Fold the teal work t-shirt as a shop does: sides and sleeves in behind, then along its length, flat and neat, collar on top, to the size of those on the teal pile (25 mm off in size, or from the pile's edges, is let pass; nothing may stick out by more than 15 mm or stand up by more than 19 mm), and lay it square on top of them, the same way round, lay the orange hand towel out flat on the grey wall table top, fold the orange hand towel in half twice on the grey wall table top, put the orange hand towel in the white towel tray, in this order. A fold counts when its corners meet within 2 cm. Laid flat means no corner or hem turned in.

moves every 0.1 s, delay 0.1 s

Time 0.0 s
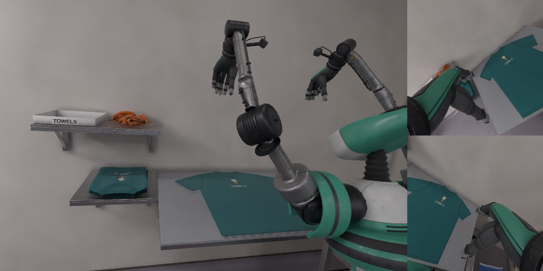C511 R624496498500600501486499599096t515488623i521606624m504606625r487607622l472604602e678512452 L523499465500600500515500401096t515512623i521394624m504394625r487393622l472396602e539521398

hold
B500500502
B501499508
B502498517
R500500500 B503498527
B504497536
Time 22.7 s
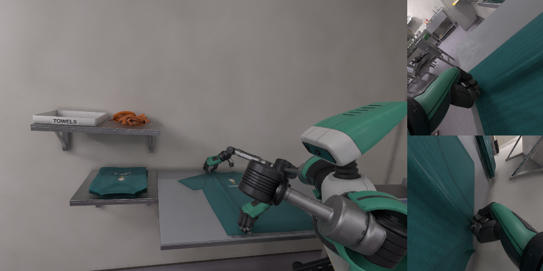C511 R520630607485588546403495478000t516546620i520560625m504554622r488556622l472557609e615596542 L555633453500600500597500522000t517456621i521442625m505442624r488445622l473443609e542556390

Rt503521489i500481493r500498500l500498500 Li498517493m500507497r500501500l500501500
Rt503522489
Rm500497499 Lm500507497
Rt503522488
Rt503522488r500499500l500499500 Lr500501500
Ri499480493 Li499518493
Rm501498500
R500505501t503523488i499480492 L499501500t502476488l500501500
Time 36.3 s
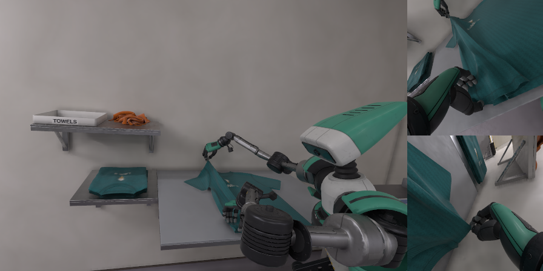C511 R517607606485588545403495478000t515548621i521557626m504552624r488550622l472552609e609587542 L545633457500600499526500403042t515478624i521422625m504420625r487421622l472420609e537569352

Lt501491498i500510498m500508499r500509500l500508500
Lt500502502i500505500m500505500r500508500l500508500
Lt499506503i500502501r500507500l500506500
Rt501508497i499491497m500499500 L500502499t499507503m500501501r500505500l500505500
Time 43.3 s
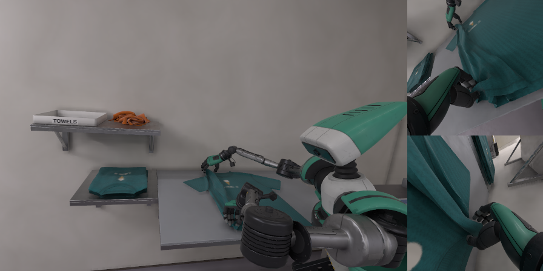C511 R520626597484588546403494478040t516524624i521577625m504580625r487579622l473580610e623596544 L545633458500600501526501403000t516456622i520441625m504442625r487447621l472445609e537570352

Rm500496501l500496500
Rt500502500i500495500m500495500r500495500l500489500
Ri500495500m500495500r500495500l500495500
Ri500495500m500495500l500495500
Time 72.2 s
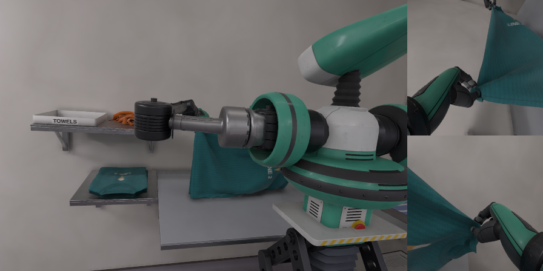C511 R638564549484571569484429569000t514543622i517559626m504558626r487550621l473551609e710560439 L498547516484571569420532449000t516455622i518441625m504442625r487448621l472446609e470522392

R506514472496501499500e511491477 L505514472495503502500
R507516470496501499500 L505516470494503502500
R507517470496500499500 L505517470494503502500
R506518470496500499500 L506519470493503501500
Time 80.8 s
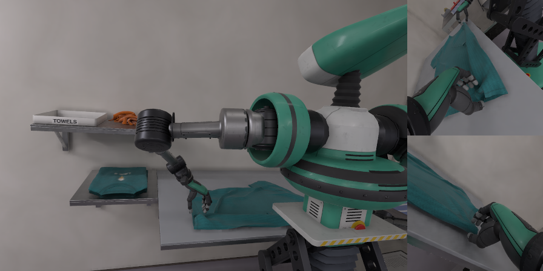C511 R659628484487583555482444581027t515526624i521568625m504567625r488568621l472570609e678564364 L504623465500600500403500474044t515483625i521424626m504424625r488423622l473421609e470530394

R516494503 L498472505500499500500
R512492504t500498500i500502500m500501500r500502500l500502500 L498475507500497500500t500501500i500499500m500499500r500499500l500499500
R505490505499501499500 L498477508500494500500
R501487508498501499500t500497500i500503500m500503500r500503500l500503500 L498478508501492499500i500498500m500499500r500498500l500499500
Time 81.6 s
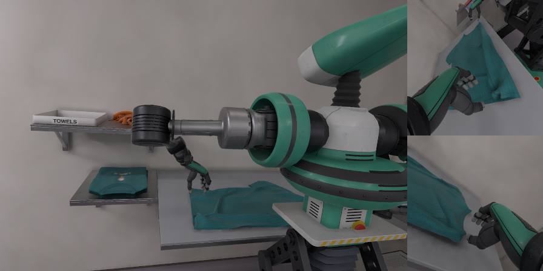C511 R664619491488585551481448583034t515523624i521571625m504571625r488572622l472574609e696557372 L502603471500600502409501459047t515484625i521422626m504422625r487421622l473420609e470526387

R485465540490500498500t500493500i500506500m500506500r500506500l500506500e558469577 L497488514503481500500t500502500i500498500m500498500r500498500l500498500
R481465542488500497500t500498500i500502500m500502500r500502500l500502500e539480575 L497491514504480499500t500502500i500498500m500498500r500498500l500498500
R479467538489500497500t500493500i500506500m500507500r500507500l500507500e523488568 L497494513504482499500t500502500i500498500
R481471531491500497500t500498500i500502500m500502500r500502500l500502500e513492556 L498496511503485499500m500499500r500499500l500499500
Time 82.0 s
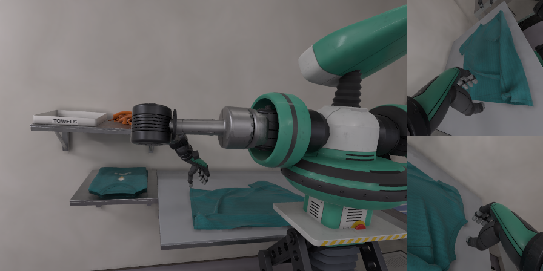C511 R658607505491592538480460590044t515517624i521576625m504576625r488577622l472579609e718546401 L501598477499600506422503437052t515486625i521420626m504419625r487419621l473417609e470525383

R487479521494500498500t500495500i500505500m500505500r500505500l500505500e506495539 L498498507502489500500m500499500r500499500
R492487514496500499500e503497525 L499499504502493500500
R497493507e501499511 L500499502
L500499500500499500500
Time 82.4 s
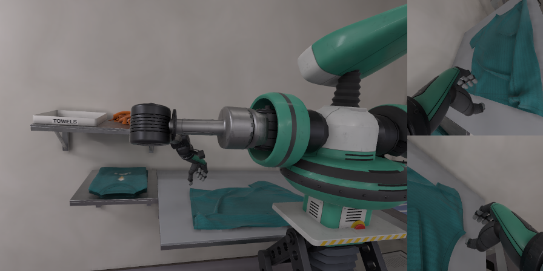C511 R652598514494596529479470593053t515513624i521581625m504581625r488581622l472584610e721543419 L500597481498600509434506425054t515488625i521418626m504418625r487418621l473416609e470525382

R500499500 L500500500
hold
hold
hold
L504500500t500501500i500499500m500499500r500499500l500499500
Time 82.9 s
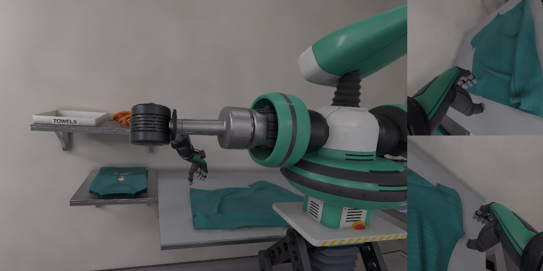C511 R652597515494596529479471593055t515512624i521582625m504582625r488582622l472585610e721543420 L500597481498600509435506425054t515488625i521418626m504418625r487418621l473416609e470525382

L508500501t500503500i500497500m500497500r500497500l500497500
L516500503499499500500t500504500
L523500505
L533501506498499500500t501505500i500495500m500496500r500495500l500497499
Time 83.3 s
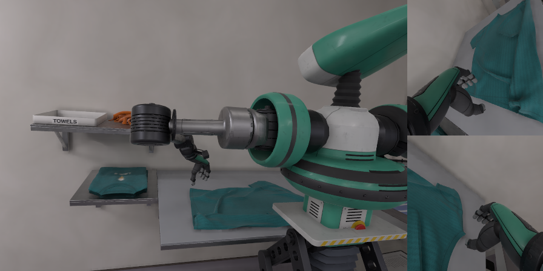C511 R652597515494596529479470593055t515512624i521582625m504582625r488582622l472585610e721543420 L505597482498600508435505424060t514490625i521416626m504416625r487415621l472413609e470525383

L538502507498499499500t501503500i500497500m500497500r500497500l500498500
L542503508498498499500t500506500i500493500m500493500r500493500l500494498
R500500500 L543504508498498499500t500503500i500498500m500497500r500498500l500499500
L543505507t500507500i500494500m500493500r500494500l500495498
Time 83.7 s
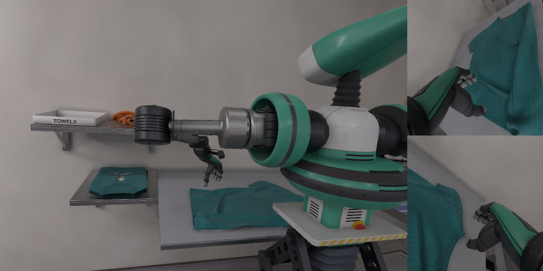C511 R652597515494596529479471593055t515512624i521582625m504582625r488582622l472585610e721543420 L520598485499600505437503423070t515495625i521410626m504410625r487410622l472409609e470526391

L543506507498499499500t500503500i500497500m500497500r500497500l500496498e503502533
L543507507498498499500t500506500i500493500m500494500r500493500l500493497e505503535
L542507507t500503500i500497500m500497500r500497500l500496498
L542509506499499500500t500505500i500495500m500495500r500495500l499493497
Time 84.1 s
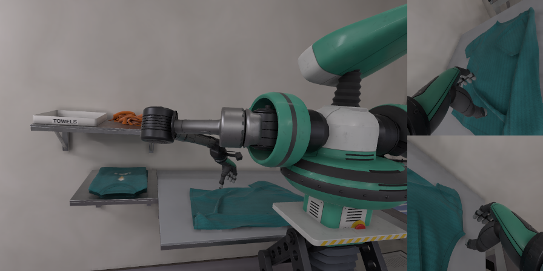C511 R652597515494596529479470593055t515512624i521582625m504582625r488582622l472585610e721543420 L537601488499600502438501421082t515501625i521404626m504405625r487404622l473406607e471528405

L541509507499499500500l499495498
L541510507499498499500t500504500i500496500m500496500r500496500l499495498
L540510507499498499500t500503500m500497500r500497500l500497498
L540510506
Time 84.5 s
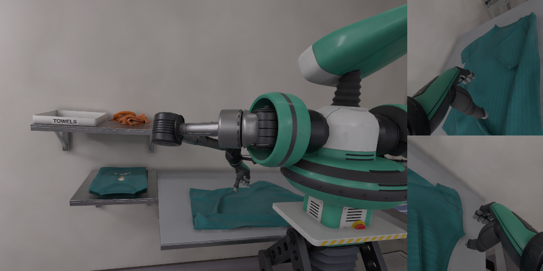C511 R652597515494596529479471593055t515512624i521582625m504582625r488582622l472585610e721543420 L553605491500600501440500420092t515506625i521400626m504400625r487400622l472400605e475533419

L540510506500499500500e520513532
L539511506500498500500e522514530
L539513506e524516528
L539515505e526518525
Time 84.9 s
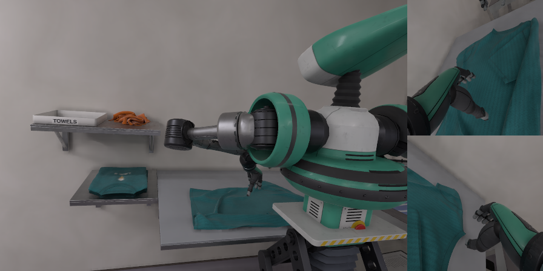C511 R652597515494596529479471593055t515512624i521582625m504582625r488582622l472585610e721543420 L569610494499600499442499419094t515507624i521399626m504399625r487399622l473402606e483539432

L539517505501499499500e528519523
L538519505501498499500
L537522505500498500500
L536524505
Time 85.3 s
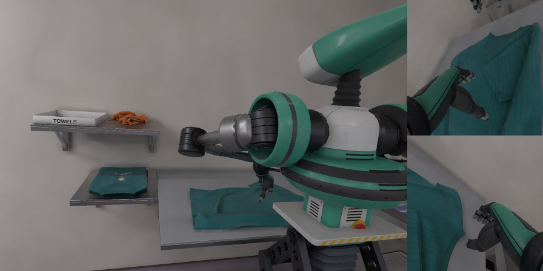C511 R652597515494596529479470593055t515512624i521582625m504582625r488582622l472585610e721543420 L585617497500600500443500418094t515508624i521399626m504399625r487398622l473402606e494546442

L535524504501499500500
L529521503
L523518503501499499500
L515512502500499500500e516507505
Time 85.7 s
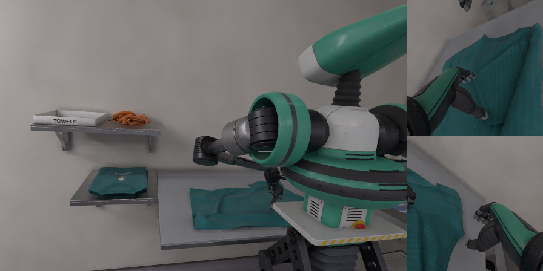C511 R652597515494596529479471593055t515512624i521582625m504582625r488582622l472585610e721543420 L597627499499600500444500417094t515508624i521399626m504399625r487398622l473402606e507555448

L510508501500499500500e510503504
hold
hold
hold
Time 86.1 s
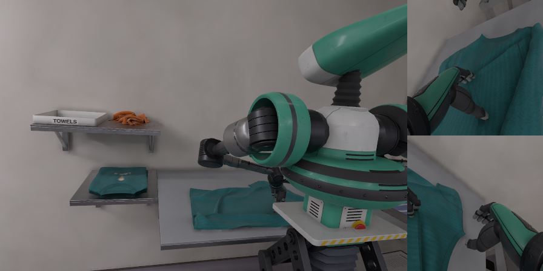C511 R652597515494596529479471593055t515512624i521582625m504582625r488582622l472585610e721543420 L601630500500600500445500416094t515508624i521399626m504399625r487398622l473402606e512557450

hold
L500500500
L500501500
hold
L500501500
L500501500
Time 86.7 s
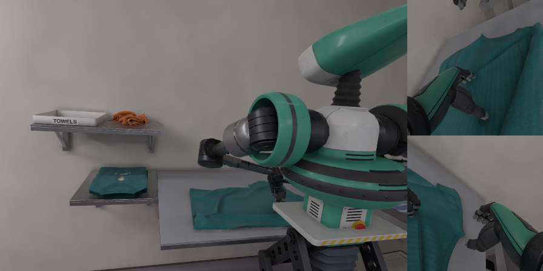C511 R652597515494596529479471593055t515512624i521582625m504582625r488582622l472585610e721543420 L601630500500600500445500416094t515508624i521399626m504399625r487398622l473402605e512557450

L500502500
hold
hold
L500501499
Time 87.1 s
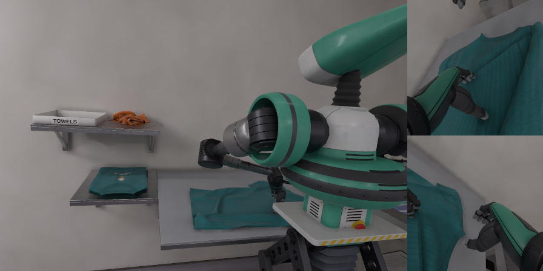C511 R652597515494596529479471593055t515512624i521582625m504582625r488582622l472585610e721543420 L601631500500600500445500416094t515508624i521399626m504399625r487398622l473402605e512558450

hold
L500501500
L500501501
hold
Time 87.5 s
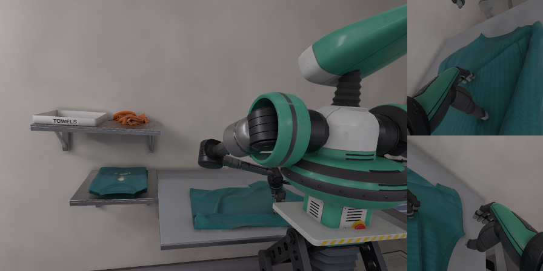C511 R652597515494596529479470593055t515512624i521582625m504582625r488582622l472585610e721543420 L601631500500600500445500416094t515508624i521399626m504399625r487398622l473402605e512558450

L500501501
L501501503500501500500
L501501505500502500500
L502501507500502500500
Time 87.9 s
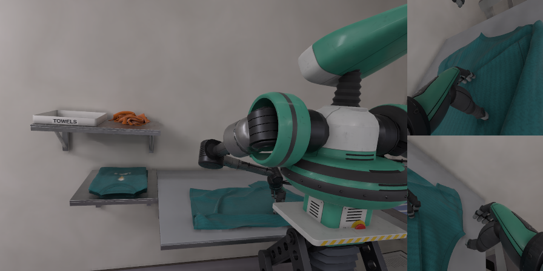C511 R652597515494596529479471593055t515512624i521582625m504582625r488582622l472585610e721543420 L601632500500600500445500417094t515508624i521399626m504399625r487398622l473401605e513558450

L502501508500502500500
L503501508500502500500
L502501509500503500500
L502501509
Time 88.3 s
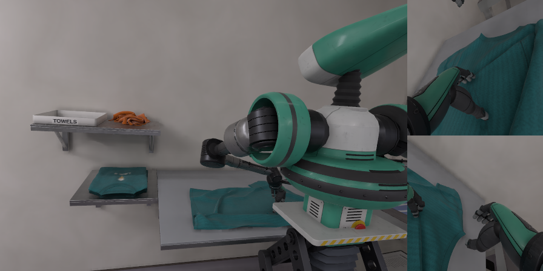C511 R652597515494596529479471593055t515512624i521582625m504582625r488582622l472585610e721543420 L602632504500600500442500418094t515508624i521399626m504399625r487398622l473401605e514557451

L502500509501503500500
L502500509501503500500
L502501509
L502502509500502500500
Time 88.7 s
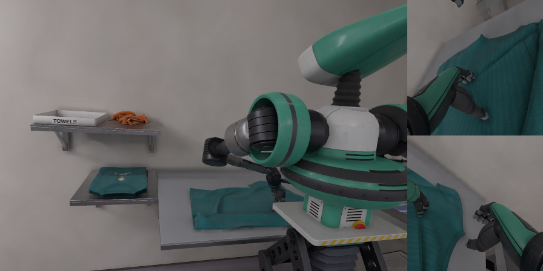C511 R652597515494596529479470593055t515512624i521582625m504582625r488582622l472585610e721543420 L603632507500600500439500421094t515508624i521399626m504399625r487398622l473401605e516556453

L503501509500503499500
L503501509500503500500
L502501509500502500500
L502500508500502500500
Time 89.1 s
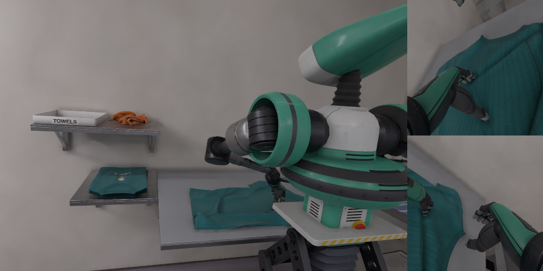C511 R652597515494596529479470593055t515512624i521582625m504582625r488582622l472585610e721543420 L604633511500600500436500423095t515509624i521399626m504399625r487398622l473401605e519555454

L501500507t500497501
hold
L500501502501501499500
hold
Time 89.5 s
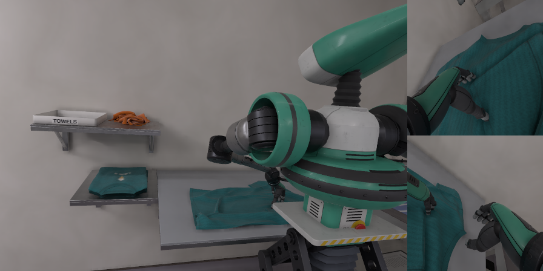C511 R652597515494596529479470593055t515512624i521582625m504582625r488582622l472585610e721543420 L604633514500600500435500424095t515509624i521399626m504399625r487398622l473401605e521554455

L500501501t499497501
L500501501500500500500
hold
Lt499496500
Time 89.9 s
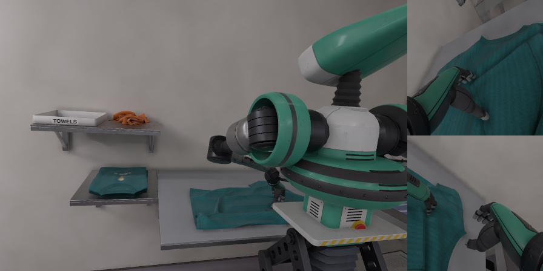C511 R652597515494596529479470593055t515512624i521582625m504582625r488582622l472585610e721543420 L604633514500600500434500425095t515509624i521399626m504399625r487398622l473401605e521554455

hold
hold
hold
Lt500497501
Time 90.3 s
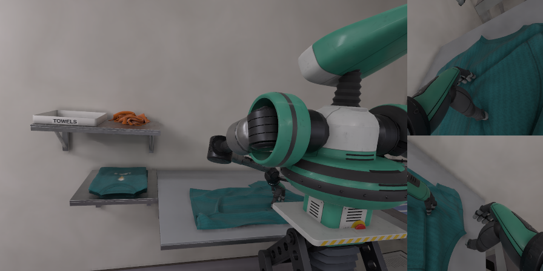C511 R652597515494596529479470593055t515512624i521582625m504582625r488582622l472585610e721543420 L604633514500600500434500425093t515507624i521399626m504399625r487398622l473401605e521554455

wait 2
L500500500
R500500499 L499496500
R500501498 L499491500t500498501
R500502496 L498480499
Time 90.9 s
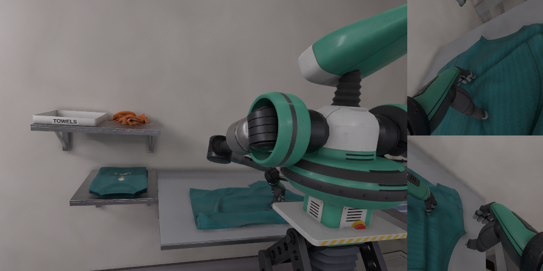C511 R652597515494596529479471593055t515512624i521582625m504582625r488582622l472585610e721543419 L604632514500600500434500425092t515506624i521399626m504399625r487398622l473401605e520554455

R500503494l500499500 L496471498t500502500
R500505491 L493469497
R500506490t500501500i500499500m500499500r500499500 L489473495
R500506489 L485479493500501500500t500496501i500502501m500501500
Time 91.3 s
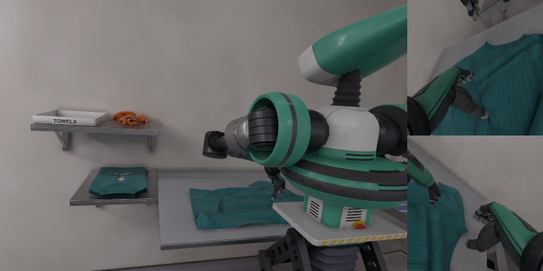C511 R652599512494596529479470593055t515512624i521582625m504582625r488582622l472584610e721545417 L602621513500600501434501425093t515507625i521399626m504399625r487398622l473400605e516550455

R500506489e496508484 L480484491499502500500t500499500i500501500r500501500l499500500e478486495
R500506488e495508483 L474487489499503500500t500498500e474485492
R500507488t500501500l500499500e495507484 L469488487500504501500t500494501i499503500m500502500r500503500l500501500
R500507488e495506484 L465490485500505501500t500500499i500501500m500501500
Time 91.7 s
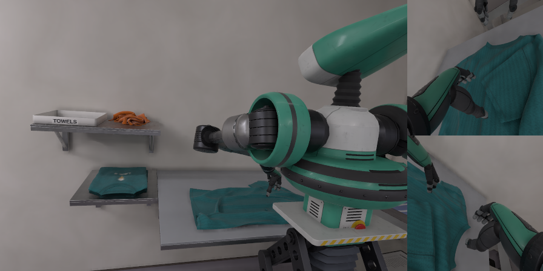C511 R652601508494596529479470593053t515513624i521581625m504581625r488581622l472584610e719547411 L594615509500600500432501427089t515504625i521401626m504400625r487399622l472402606e507545453

R500506489r500499500e494507484 L462491484499506500500t500495501i500503501m500503500r500504500l500501500
R500506489i500499500m500499500e496505483 L459492483499506500500t500503499i500500499r500502500
R500507488e495504485 L457493482499506500500t500499500i500500499m500501500r500504500l499499500
R500507488e494504484 L456494481499507501500t500488501i500505501m500503500
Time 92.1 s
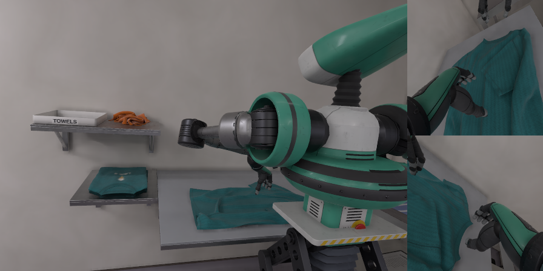C511 R652604503494596529479470593052t515513624i521580625m504581625r488581622l472583610e717550404 L578611502500600501427501432084t515502625i521404626m504403625r487403622l473407608e493539445

R500506489500499500500t500501500e493505483 L455495480499508501500t500498499i500502500m500505500r500504500l499500500
R500506489m500499500 L455496480500508500500t500500499i500504500
R500507489r500499500l500499500 L455497481500507500500t500503499i500500499m500505500r500504500l500503501
R500506488i500499500 L457498481499507501500t500499499i500502499
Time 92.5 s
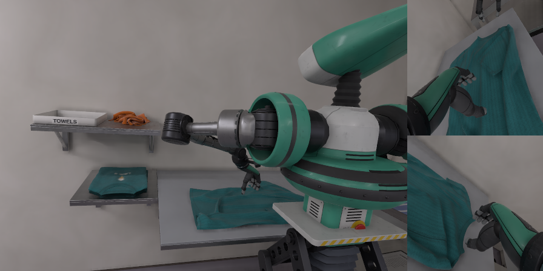C511 R653607499494595529478470593051t515514624i521580625m504580625r488581622l472582610e715552398 L561609493500600501420501440077t515499625i521407626m504407625r487407622l472407608e481534431

R500506488 L459499482499508501500t500496500i500503500m500504500r500504500l500503501
R501506489 L461500483499508500500i500504500l500502501
R501507489499500501500r500499500 L462501483499507500500t500493500i500503500m500503500r500503500l500503501
R500507489t500501500i500499500m500499500 L463502484499506500500t501485500i500507500m500504500
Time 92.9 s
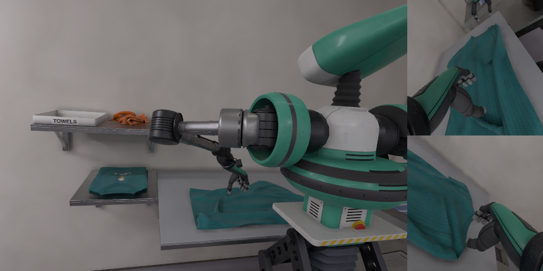C511 R653610494494595529478470593050t515514624i521579625m504579625r488580622l472582610e713551392 L545608485500600500414500449070t515495624i521410626m504411625r487411622l472409609e474531416

R500507488t500501500i500499500l500499500 L465503484499507501500t500497500i500503500r500503500l500503500
R500506489t500505500i500497500m500498500 L465505484499507501500t500498500i500502500l500502500
R500507489t500501500i500499500m500499500 L465505484500507500500t500496500i500504500m500504500r500504500l500503500
R500507489 L465507483500507500500t500501500i500499500m500501500
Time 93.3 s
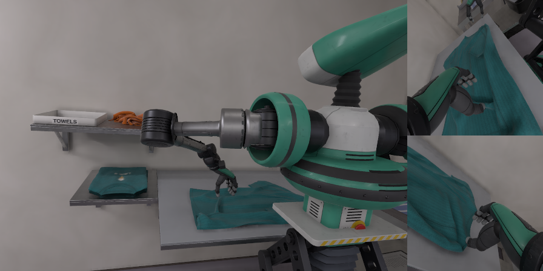C511 R653612489493596528479471593046t515517624i521577625m504578625r488579622l472581610e710551387 L531610478500600500410500457059t515488625i521414626m504415625r487414622l472413609e471530405

R501506488t500499500r500499500 L466508483500508500500t500496500i500503500m500502500r500504500l500503500
R501506488 L467509484499508501500t500502500i500502500m500502500r500502500
R500506489 L468509485499507501500t500497500i500502500m500501500r500503500l500503500
R500506491 L473509486499506500500t500491499i500504500m500503500
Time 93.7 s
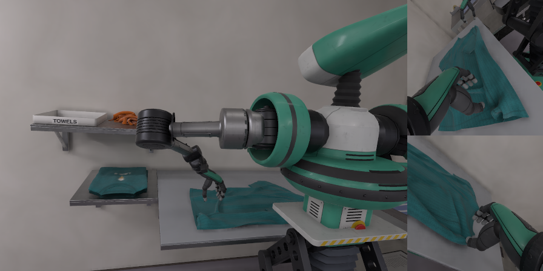C511 R653615485493596528479471593047t515516624i521578625m504578625r488578622l472581610e708550381 L517613471500600500406500467053t515486625i521417626m504418625r487418622l472416609e470530396

R500504493l500499500e490502489 L478508489500505500500t500501500i500500499m500501500
R500503496e490504489 L485505493500504500500t500497500i500503500m500503500
R500502497 L491503496t500505500
L496502498m500501500
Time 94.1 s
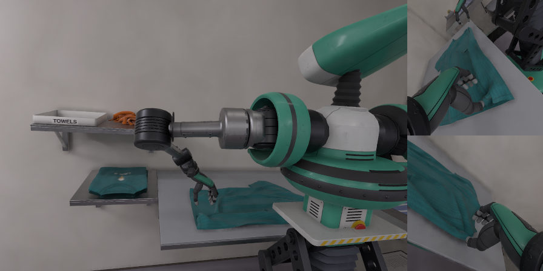C511 R653617482493596528479471593047t515516624i521578625m504578625r488578622l472580610e704551377 L509615467500600500404500473048t515483624i521420625m504420625r487420622l472418609e470529392

L499501499500501501500
hold
L500499500500500500500
hold
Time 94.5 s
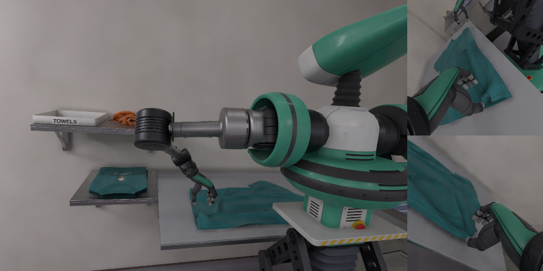C511 R654617482493596528479471593047t515516624i521578625m504578625r488578622l472580610e703551376 L509616466499600500403500474050t515486624i521421626m504420625r487420622l472418609e470529392

hold
R500502500 L500503500
R499505500499500500500t500501500r500499500 L500506500
R498510500498500499500i500499500m500499500 L500511500
